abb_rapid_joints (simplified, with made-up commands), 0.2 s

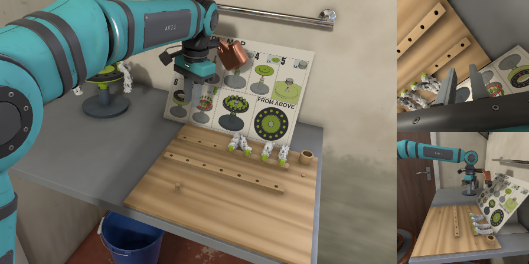R joints 8 12 85 0 83 21, 773 -101 145, 0 1 -100, 50 87 1, 22. Camera 53 -305 545, 80 20 -56, 28 -96 7
MoveAbsJ [8.2,11.8,85.0,0.3,83.0,21.5], v10, fine, tool0;
g_MoveTo 21.6;

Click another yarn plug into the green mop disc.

MoveAbsJ [13.6,10.8,87.9,-0.1,81.0,3.2], v300, fine, tool0;
g_MoveTo 25.6;
